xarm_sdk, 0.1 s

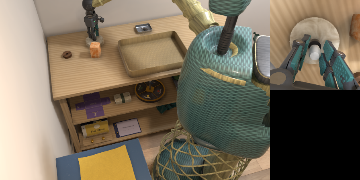R 836 -473 72, -1 1 -100, 18 98 0, 31. Base. Camera 168 898 1201, 18 -64 -75, -97 -26 0
arm.set_servo_cartesian([836.2, -473.0, 71.8, 179.7, -0.5, 169.4])
arm.set_gripper_position(234)
base.move(0.0, 0.0, 0.0)

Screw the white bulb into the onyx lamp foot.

arm.set_servo_cartesian([835.7, -473.2, 71.4, 179.6, 0.0, 194.8])
base.move(0.1, 0.0, 0.0)
